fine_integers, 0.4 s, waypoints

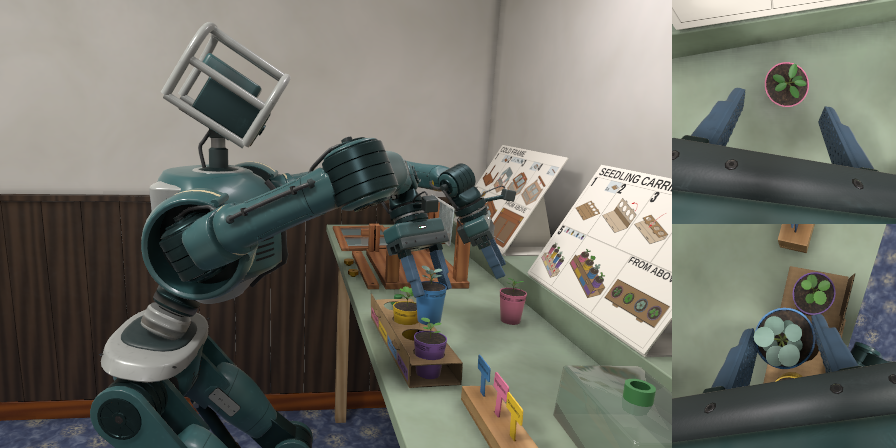R 446 -130 140, 30 -41 -86, -82 -58 -1, 55. L 620 72 121, 48 -13 -87, -27 -96 0, 76. Base. Camera 302 -1039 459, -3 97 -22, 100 4 2
44552,-12966,13958,25081,-12995,6873,5483,61994,7175,12130,29473,-4038,7842,7553,0,0,0

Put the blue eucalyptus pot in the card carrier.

42623,-12300,13096,24573,-13709,6607,4859,62009,7164,12021,29480,-4044,7836,7553,2,20,0
